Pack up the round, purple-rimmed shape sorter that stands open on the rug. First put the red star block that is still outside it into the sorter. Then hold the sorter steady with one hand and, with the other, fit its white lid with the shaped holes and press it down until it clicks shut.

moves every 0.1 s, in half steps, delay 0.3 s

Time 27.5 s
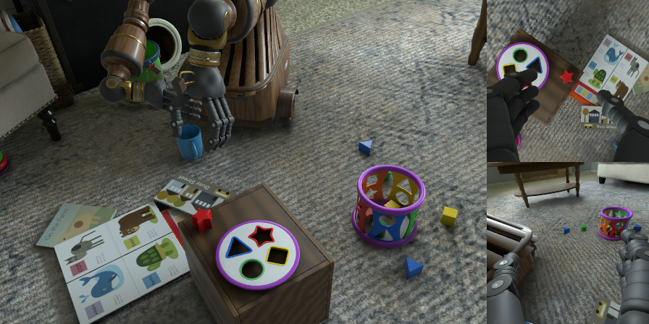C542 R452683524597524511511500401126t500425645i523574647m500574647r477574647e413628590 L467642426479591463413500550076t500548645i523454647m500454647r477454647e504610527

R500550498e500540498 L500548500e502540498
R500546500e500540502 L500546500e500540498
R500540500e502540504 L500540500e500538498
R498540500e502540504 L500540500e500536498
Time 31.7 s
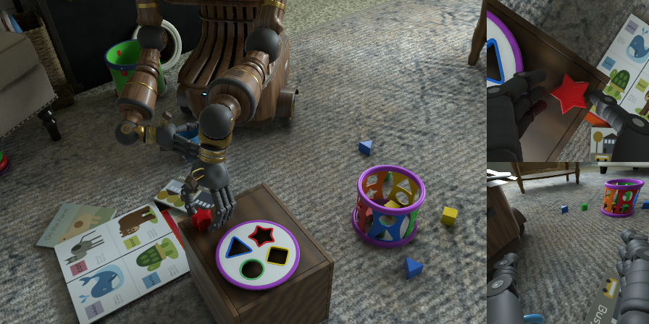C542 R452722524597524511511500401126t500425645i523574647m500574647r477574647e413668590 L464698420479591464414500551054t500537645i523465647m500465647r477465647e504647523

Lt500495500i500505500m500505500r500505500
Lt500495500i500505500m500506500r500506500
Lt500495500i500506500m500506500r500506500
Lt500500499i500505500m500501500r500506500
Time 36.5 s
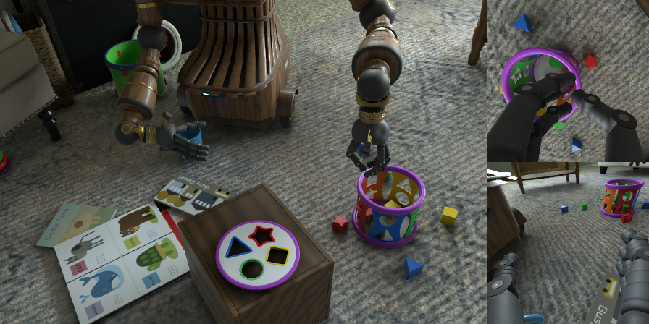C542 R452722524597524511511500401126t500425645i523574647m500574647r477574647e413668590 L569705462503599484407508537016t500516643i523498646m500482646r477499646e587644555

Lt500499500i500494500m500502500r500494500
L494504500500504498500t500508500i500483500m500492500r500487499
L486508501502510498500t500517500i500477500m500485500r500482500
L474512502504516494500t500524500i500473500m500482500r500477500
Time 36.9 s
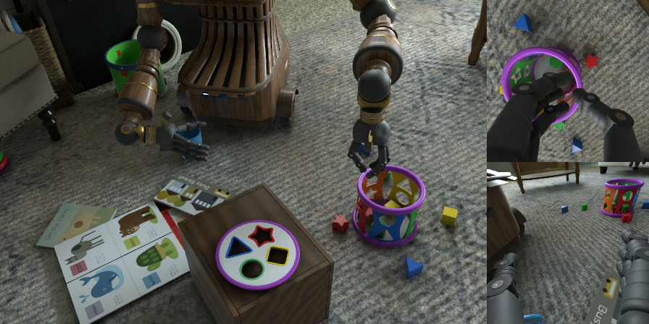C542 R452722524597524511511500401126t500425645i523574647m500574647r477574647e413668590 L569705462503599484407508537010t500514645i523496646m500487647r477496647e587644555

L464518503505522492500t500525500i500480501m500478500r500474501
L458522505507528489500i500482500m500482500r500478500
L454524505507530487500
L452522506507532487500
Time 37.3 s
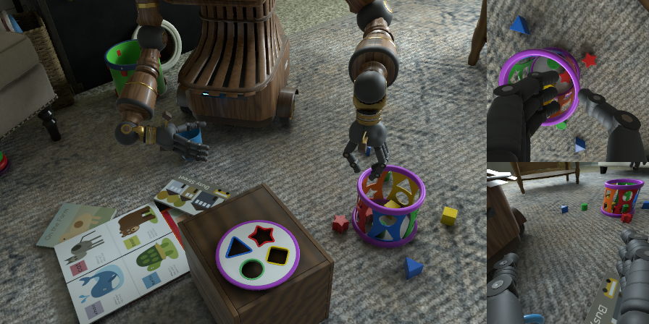C542 R452722524597524511511500401126t500425645i523574647m500574647r477574647e413668590 L566706462504599485411510544032t500526645i523476647m500476647r477480646e583647555

L452524506507532489500
L452524506507532489500
L456524505507530487500i500499500m500499500r500499500
L462522505505530488500
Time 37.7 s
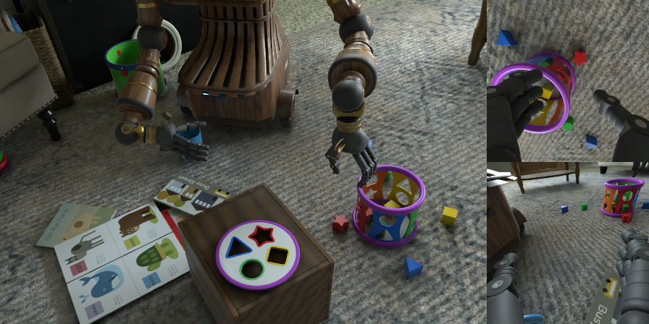C542 R452722524596524511511500401126t500425645i523574647m500574647r477574647e413668590 L556711464509599489424514563066t500543645i523459647m500459647r477459647e571655553

L468524504507532487500
L474530502507532487500
L476534500507532487500
L484540499507532489500
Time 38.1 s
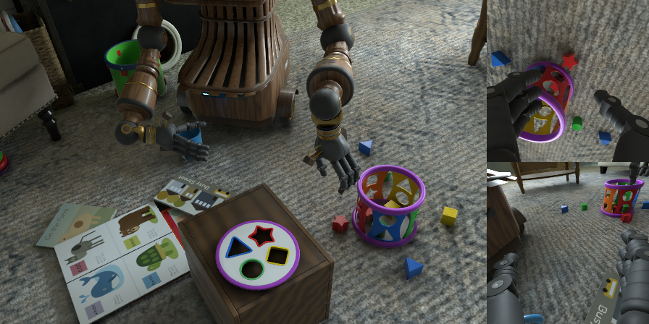C542 R452722524597524511511500401126t500425645i523574647m500574647r477574647e413668590 L547716465516598491442516580068t500544645i523458647m500458647r477458646e558661553

L494548498507532489500
L504552498505532488500
L512552495505530488500
L514550495507530487500
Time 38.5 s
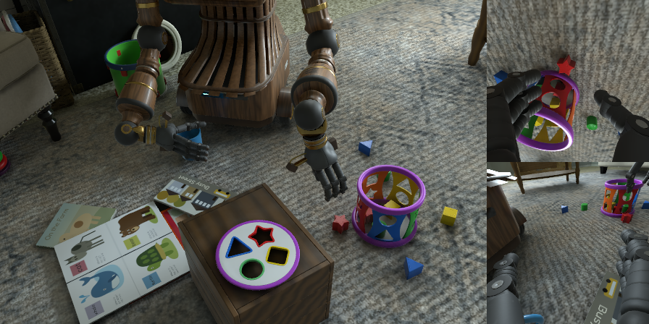C542 R452722524597524511511500401126t500425645i523574647m500574647r477574647e413668590 L542723465522597492465515593068t500544645i523458647m500458647r477458646e548664553

L514548495507532489500
L516550495503526492500
L520558493502516494500
L521564492502508496500
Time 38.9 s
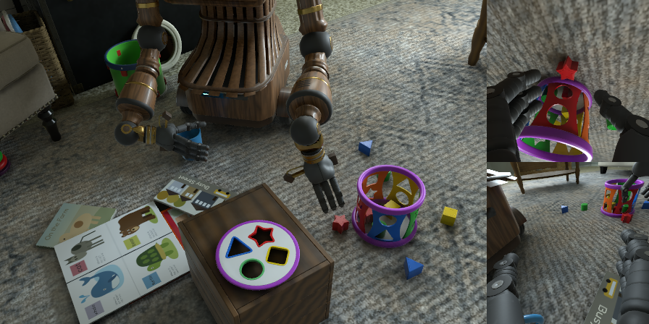C542 R452722524596524511511500401126t500425645i523574647m500574647r477574647e413668590 L544734464529595492489512599068t500544645i523458647m500458647r477458646e543665552

L521564492
L520558495
L516548495
L512538495
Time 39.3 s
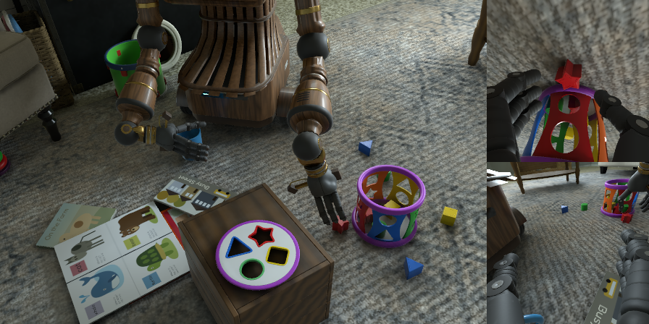C542 R452722524596524511511500401126t500425645i523574647m500574647r477574647e413668590 L548744463533594490503509600068t500544645i523458647m500458647r477458646e541664548

L510532495
L506522498
hold
hold
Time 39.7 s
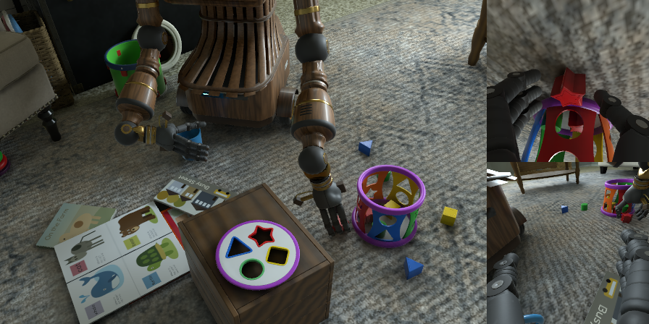C542 R452722524596524511511500401126t500425645i523574647m500574647r477574647e413668590 L552756462533594490504509600068t500544645i523458647m500458647r477458646e539662542

L500502498
Lt500498500i500502500m500501500r500502500
L504502500t500495500i500505500m500505500r500505500
L508502499
Lt500495500i500505500m500505500r500505500
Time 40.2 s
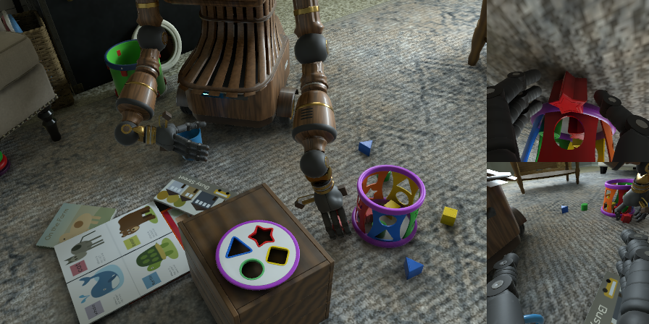C542 R452722524597524511511500401126t500425645i523574647m500574647r477574647e413668590 L553759461533594490504509599068t500544645i523458647m500458647r477458646e539661541

Lt500495500i500505500m500505500r500505500
L502502500t500495500i500505500m500505500r500505500
Lt500495500i500505500m500505500r500505500
Lt500495500i500505500m500505500r500505500
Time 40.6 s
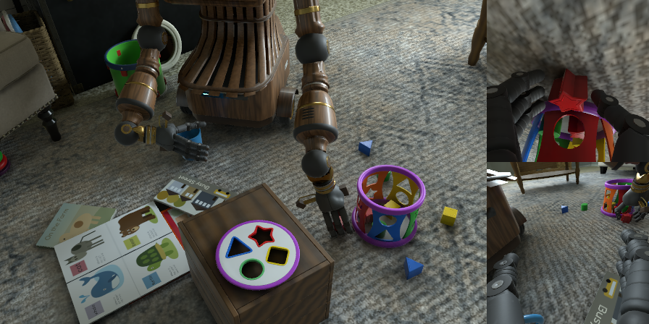C542 R452722524597524511511500401126t500425645i523574647m500574647r477574647e413668590 L554759461533594490504509599059t500539645i523463647m500463647r477463647e539661541

Lt500495500i500505500m500505500r500505500
Lt500495500i500505500m500505500r500505500
Lt500495500i500505500m500506500r500505500
Lt500495500i500505500m500506500r500505500
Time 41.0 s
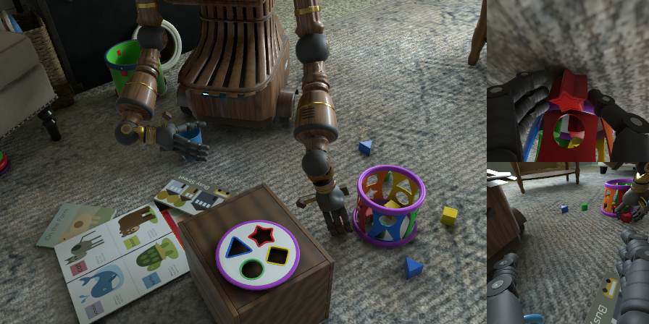C542 R452722524597524511511500401126t500425645i523574647m500574647r477574647e413668590 L554759462533594490504509599050t500535645i523468647m500467647r477468647e539661541

Lt500494500i500505500m500506500r500505500
Lt500494500i500505500m500506500r500505500
Lt500494500i500505500m500506500r500505500
L498496500t500494500i500505500m500506500r500505500
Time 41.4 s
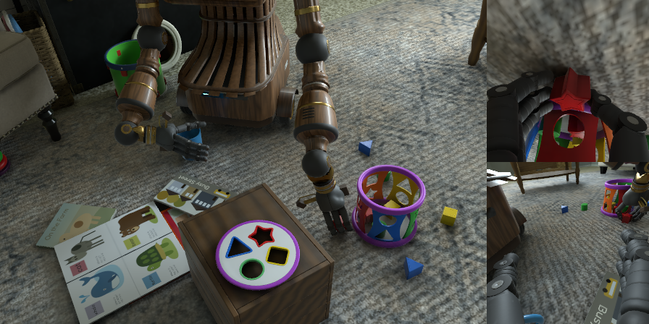C542 R452722524597524511511500401126t500425645i523574647m500574647r477574647e413668590 L554759462533594490504509599037t500529645i523474647m500474647r477474647e539661541

L492480503t500494500i500505500m500506500r500505500
L486462505t500500499i500505500m500501500r500505500
L480448503t500500499i500506500r500505500
L480438505500498500500i500506500r500505500
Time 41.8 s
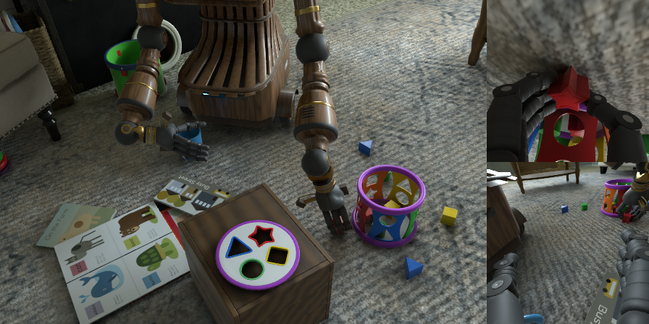C542 R452722524597524511511500401126t500425645i523574647m500574647r477574647e413668590 L554757462533594490504509599026t500524645i523479647m500480647r477479647e540661541

L482432505498496502500i500506500r500505500
L488426503498488504500i500507499r500505500
L492424501497478508500i500507499m500501499r500505500
L496422500495470510500i500507499r500505500
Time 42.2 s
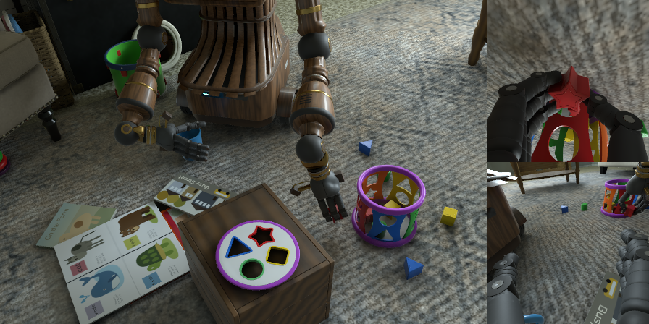C542 R452722524597524511511500401126t500425645i523574647m500574647r477574647e413668590 L550745463533594489503510599027t500525645i523484647m500480647r477485647e542664549

L500414500493466511500t500499500i500506499r500505500
L508414501493466513500i500507499r500505500
L520424503495466512500t500499500i500507499r500505500
L536442503495466512500t500497499i500503499m500501500r500501499
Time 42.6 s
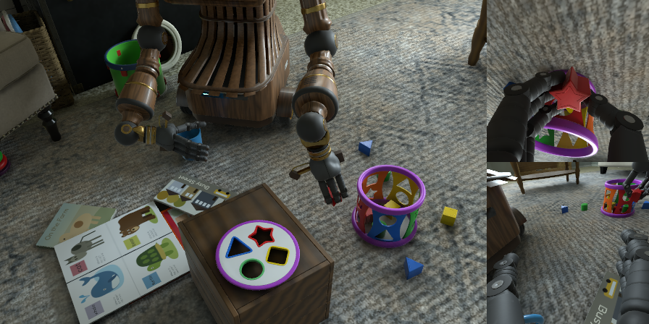C542 R452722524597524511511500401126t500425645i523574647m500574647r477574647e413668590 L548727463528595491485514598027t500525645i523488647m500480647r477490647e547664552

L550466504493466513500t500488496i500506497m500505498r500504498
L565486507493466513500t500479493i500510495m500509497r500506496
L579500510493466511500t500477491i500513494m500511496r500508496
L589506511493466511500t500481493m500510497r500507497
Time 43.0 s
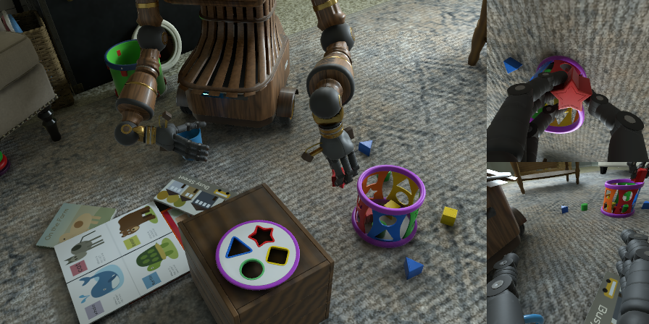C542 R452722524597524511511500401126t500425645i523574647m500574647r477574647e413668590 L553712464521597492459516590028t500526645i523490648m500481647r477494647e559660552

L593510511493466513500t500487496i500512495m500509498r500502500
L591508511493468513500r500500501
L583508510495472510500i500513495r500498501
L567506509495476508500r500499500
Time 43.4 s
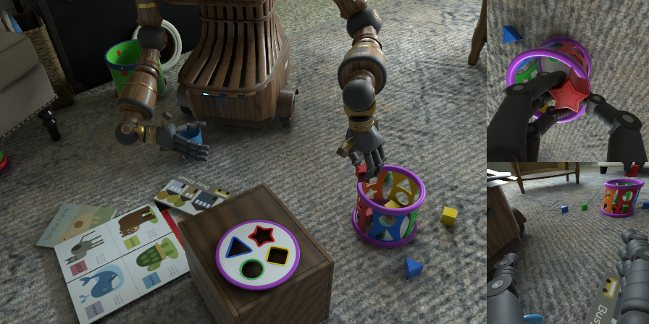C542 R452722524597524511511500401126t500425645i523574647m500574647r477574647e413668590 L571711467515598491436517575023t500522644i523489648m500481646r477501643e578651555

L549506506494482506500m500509497
L530504504496490504500
L514502501
L504502502
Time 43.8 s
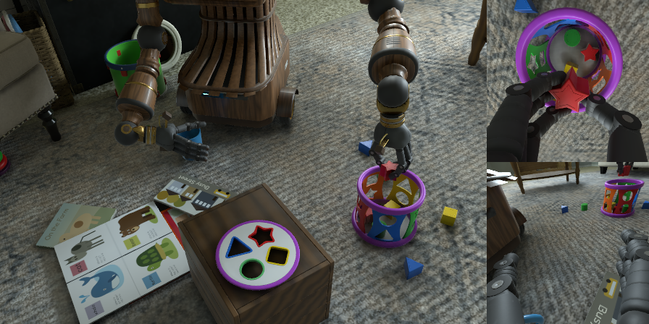C542 R452722524597524511511500401126t500425645i523574647m500574647r477574647e413668590 L586713469510599490422514561024t500522644i523489648m500481647r477500644e592640558

hold
hold
L496520496
L493542492
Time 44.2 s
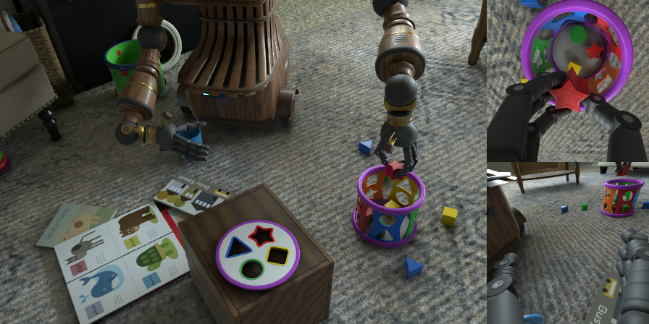C542 R452722524597524511511500401126t500425645i523574647m500574647r477574647e413668590 L590713470509599489419514557024t500523645i523489648m500481647r477500644e595636559

L491562491
L489570489500498500500
L487576489t500486495i500513494r500501499
L487576489t500484494i500514494m500511497r500502499
L487574491t500482493i500515493m500512496r500503499
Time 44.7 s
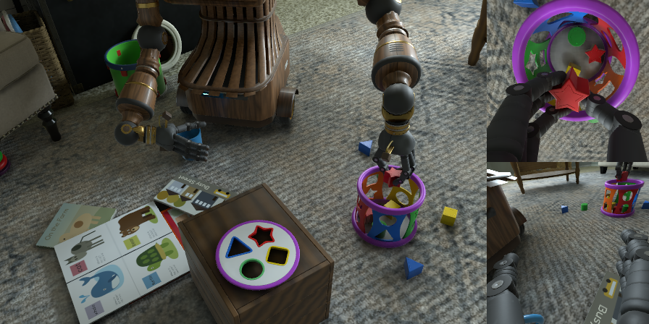C542 R452722524596524511511500401126t500425645i523574647m500574647r477574647e413668590 L589720468509599489419514558024t500523645i523489648m500481647r477500644e589643558

L489570491t500481493i500516493r500503499
L493558492
L500548494r500501500
L502538494
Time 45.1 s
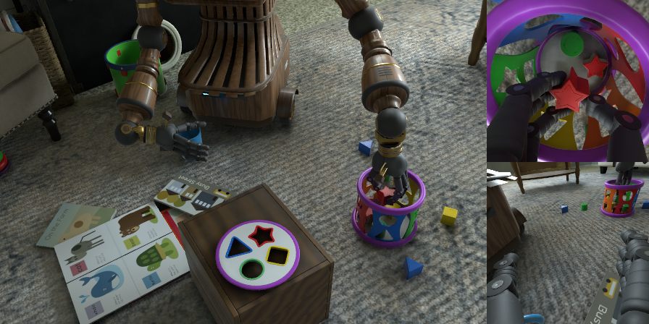C542 R452722524596524511511500401126t500425645i523574647m500574647r477574647e413668590 L586737466509599489419513557023t500522644i523489648m500481647r477501643e577651553

L502530496
L502518498t500484494i500515493m500511496r500499500
Lt500487496i500514494m500511497r500498501
Lt500486495i500515493m500512496r500499500
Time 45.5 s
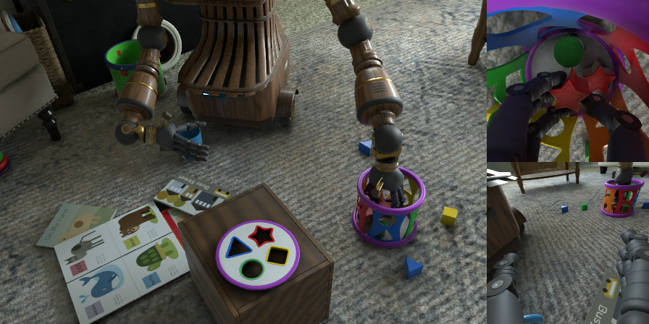C542 R452722524596524511511500401126t500425645i523574647m500574647r477574647e413668590 L586747465509599489419513557023t500522644i523489648m500481646r477502643e570653547

Lt500484494i500517492m500514495r500502499
Lt500487496i500513494m500511496
Lt500496499i500505499m500504499r500501500
Lt500501500i500499500m500499500r500498500
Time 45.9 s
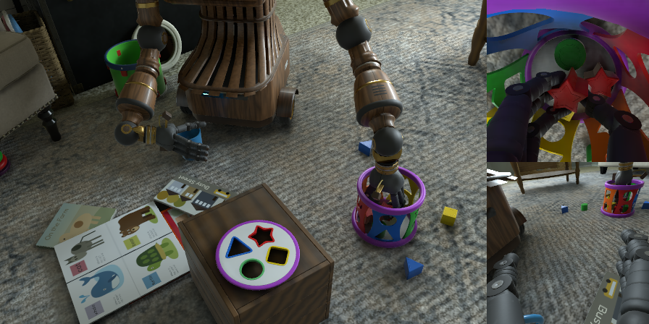C542 R452722524597524511511500401126t500425645i523574647m500574647r477574647e413668590 L586748464509599489419513557023t500521644i523489648m500480647r477500644e569653546

Lt500503500i500498500m500498500r500497501
Lt500504500i500497500m500497500r500495501
Lt500505500i500496500m500496500r500494501
Lt500514501i500486499m500488499r500478502
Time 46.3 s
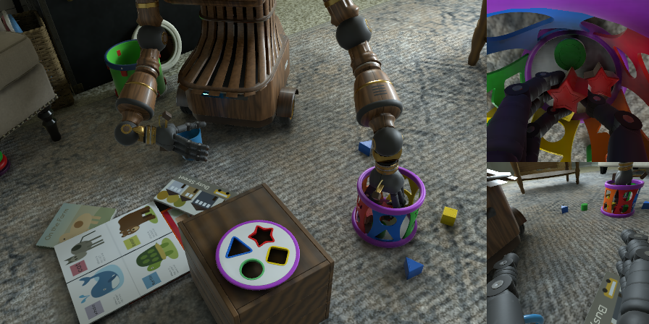C542 R452722524597524511511500401126t500425645i523574647m500574647r477574647e413668590 L586749464509599489419514557025t500522644i523487648m500479647r477501643e569653546

Lt500525501i500477499m500480499r500459501
Lt500523501i500467497m500479499r500457500
Lt500520500i500471496m500478497r500464498
Lt500515499i500485498m500491499r500485499
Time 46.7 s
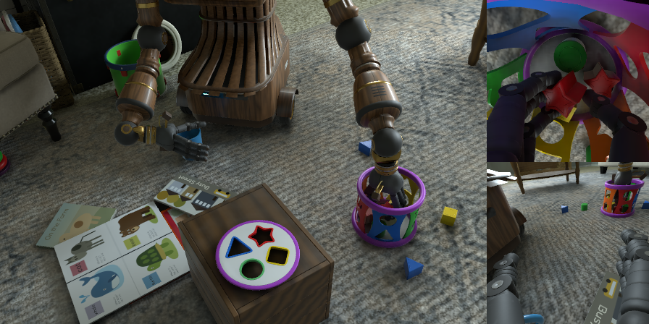C542 R452722524597524511511500401126t500425645i523574647m500574647r477574647e413668590 L586749464509599489419514557036t500527644i523483647m500473647r477494644e569654546

Lt500511499i500499500m500501500r500500501
Lt500508499i500506502m500507501r500506502
Lm500507501r500506502
Lt500503500i500504501m500506501
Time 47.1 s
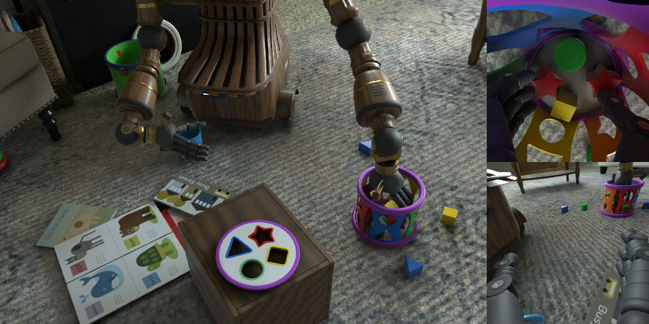C542 R452722524597524511511500401126t500425645i523574647m500574647r477574647e413668590 L586749464509599489419514557080t500548645i523451644m500450645r477451645e569654546

Lt500501501m500505501
Lt500499501m500504500r500501500
Lt500498501m500503500
Lt500497501m500501500
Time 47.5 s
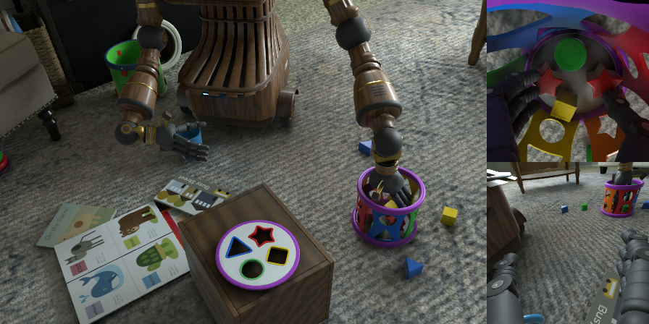C542 R452722524597524511511500401126t500425645i523574647m500574647r477574647e413668590 L586749464509599489419514557080t500555644i523457646m500457647r477457647e569654546

Lt500496501m500499500
Lt500495500
Lt500495500
Lt500494500m500499500
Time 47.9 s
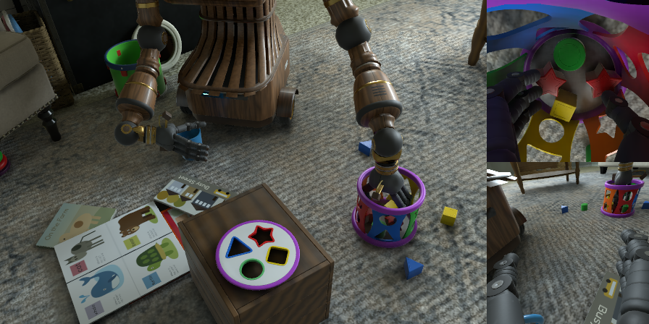C542 R452722524597524511511500401126t500425645i523574647m500574647r477574647e413668590 L586749464508599489419513557077t500554645i523457646m500459647r477457647e569654546

hold
Lt500495500
hold
L502504500
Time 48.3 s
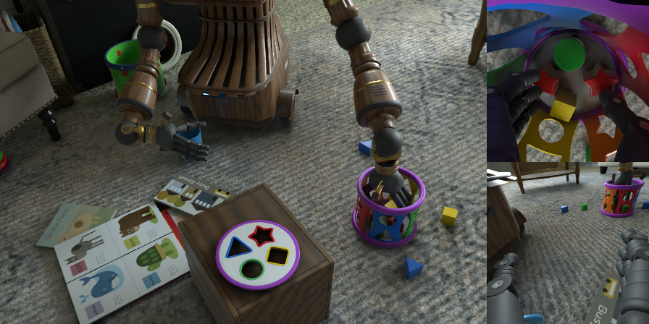C542 R452722524597524511511500401126t500425645i523574647m500574647r477574647e413668590 L586749464508599489419513557074t500550645i523457646m500458647r477457647e569654546

L502500502496500504500t500498501
L502492502493500509500t500499501
L502482500487498515500
L502476498483496519500t500499500
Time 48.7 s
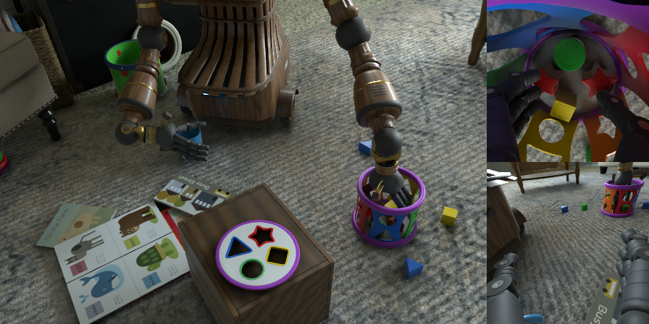C542 R452722524597524511511500401126t500425645i523574647m500574647r477574647e413668590 L586749464508599489419513557071t500547645i523457646m500458647r477457647e569654546

L502474500482496523500t500498500
L504472500480496526500
L504474500480496526500
L502478498484496521500
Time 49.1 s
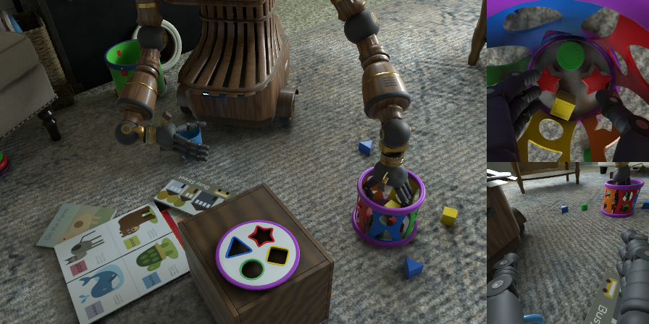C542 R452722524597524511511500401126t500425645i523574647m500574647r477574647e413668590 L586745464497598479416509554070t500546645i523458646m500458647r477457647e575652552

L502486498489498515500
L502492500493498511500
L502498500494498506500
hold
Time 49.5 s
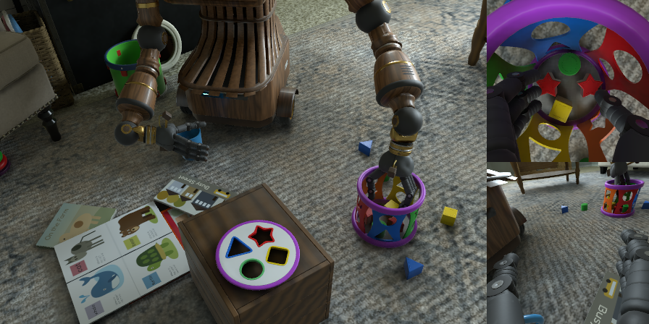C542 R452722524597524511511500401126t500425645i523574647m500574647r477574647e413668590 L586739464482592466414502551069t500545645i523458646m500458647r477457647e584647559

hold
hold
L500502500
Lt500511500i500488499m500487499r500488499
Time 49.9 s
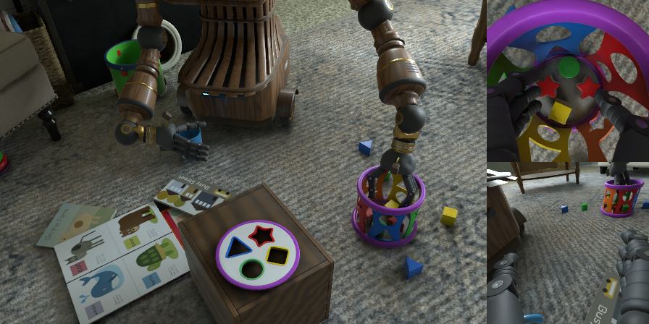C542 R452722524597524511511500401126t500425645i523574647m500574647r477574647e413668590 L586738464479591463413500550069t500545645i523458646m500458647r477457647e586646560

Lt500505502i500490500m500488500r500489500
Lt500509500i500487499m500487499r500487499
Lt500508500i500488498m500487498r500487498
Lt500509500i500489498m500488498r500488498
Li500491499r500487497
Lt500506500m500494499r500487497
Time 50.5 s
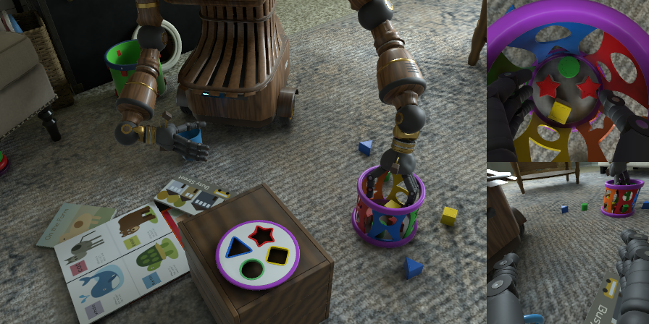C542 R452722524597524511511500401126t500425645i523574647m500574647r477574647e413668590 L586738464479591463413500550088t500552646i523446646m500446646r477446646e586646560

Lt500506500i500496500m500495500r500488496
Lt500506499i500496500m500496500r500490497
Lt500506499i500496500m500496500r500495499
Lt500506499i500496500m500496500r500501502
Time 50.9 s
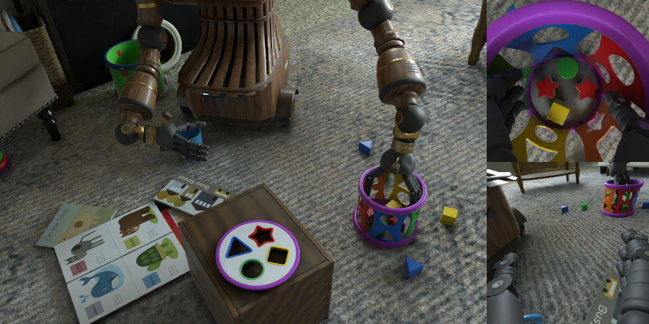C542 R452722524597524511511500401126t500425645i523574647m500574647r477574647e413668590 L586738464479591463413500550107t500559646i523436645m500435645r477432644e586646560

Lt500507499i500496500m500496500r500504504
Lt500507498i500496499m500496499
Rt500498499i500502499m500502499r500502499 Lt500507498i500496500m500495499r500500502
Rt500491495i500509496m500509496r500509496 Lt500508497i500495499m500495499r500495499
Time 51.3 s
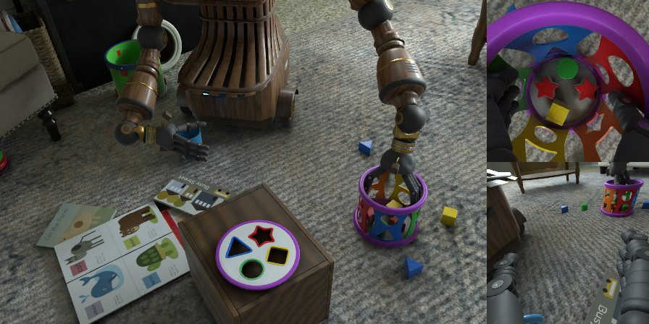C542 R452722524597524511511500401126t500425645i523574647m500574647r477574647e413668590 L586738464479591463413501550116t500564646i523432645m500430645r477427643e586646560

Rt500481488i500519489m500519489r500519489 Lr500492497
Rt500476482i500522486m500522486r500522486 Lt500508497i500491497m500496499r500492497
Rt500479483i500520486m500520486r500520486 Lt500508497i500488495m500496499r500491496
Ri500514490m500514490r500514490 Lm500496499r500488495
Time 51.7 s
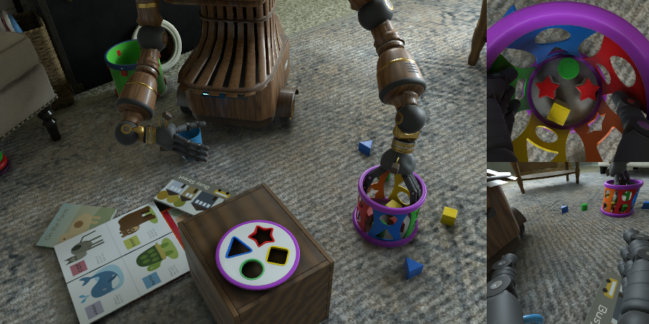C542 R452722524597524511511500401126t500421643i523578645m500578645r477578645e413668590 L586738464479591463413501550126t500569645i523431646m500424644r477427645e586646560

Lt500510497i500487495m500496499r500488494
hold
hold
L502484498
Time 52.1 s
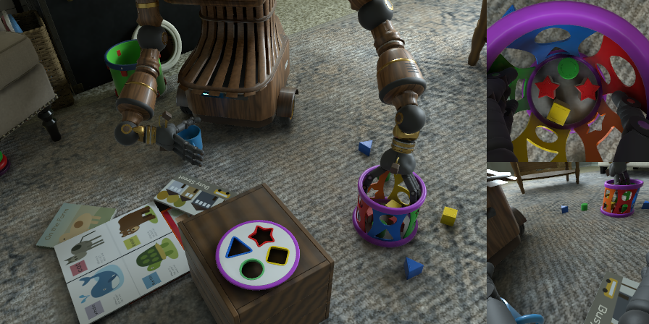C542 R452722524597524511511500401126t500400627i523601630m500601630r477601630e413668590 L586738464479591463413500550126t500568645i523430645m500419643r477425645e586646560

L500464500
L492446505
L483438511500502500500
L465448521500506500500
